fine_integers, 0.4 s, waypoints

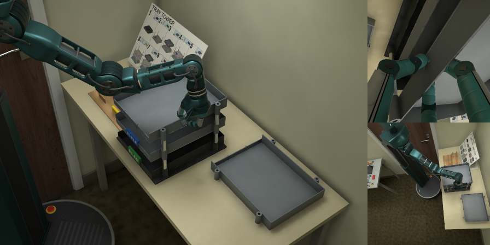R 591 85 218, -23 28 -93, -60 71 36, 0, tips 0 -11 153, 5 3 151, -6 3 151. Base. Camera 695 -1142 1363, -7 73 -68, 100 10 0
59126,8482,21757,10213,-27960,-5176,0,0,-1084,15268,547,316,15148,-555,320,15145,0,0,0

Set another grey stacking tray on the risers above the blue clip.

59073,8441,21734,10212,-27956,-5174,0,0,-1279,14989,849,517,14896,-905,520,14892,-8,0,1
